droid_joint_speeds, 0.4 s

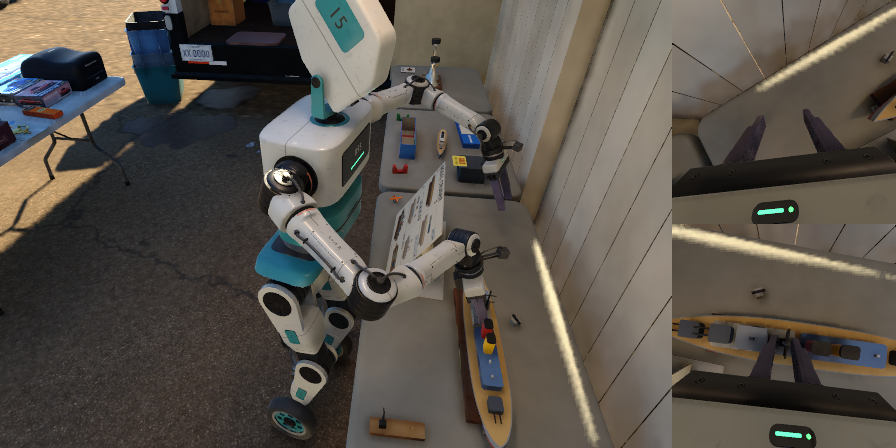R joints 70 28 -85 94 -125 73 54, 548 -83 116, 35 9 -93, 25 -97 0, 27. L joints 88 71 -99 97 -100 56 20, 548 398 180, 41 -7 -91, -17 -99 0, 71. Torso joints 392. Base. Camera 479 -948 1016, -30 73 -61, 92 38 0

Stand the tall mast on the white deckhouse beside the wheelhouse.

[0.07, 0.06, 0.05, 0.15, 0.06, 0.11, 0.04, 0.79, -0.04, -0.12, 0.00, 0.02, -0.07, -0.02, 0.11, 0.45, 0.000, 0.000, 0.000, 0.000]
